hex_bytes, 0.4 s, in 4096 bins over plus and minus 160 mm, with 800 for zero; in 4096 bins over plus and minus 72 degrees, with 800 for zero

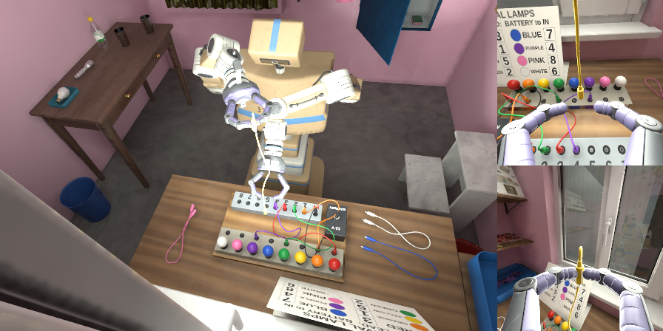R -36 485 480, 28 7 -96, -96 0 -28, 5, tips 0 -11 130, 0 10 130. L -25 855 499, -19 55 -81, -97 0 23, 36, tips 0 27 130, 0 -25 130. Base. Camera 1048, -8 80 60, 99 10 0

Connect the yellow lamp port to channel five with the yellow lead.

8047FD7FA800800800FFF80080080080080080080080A9AF800800800BF78007E67FD800823800800800800
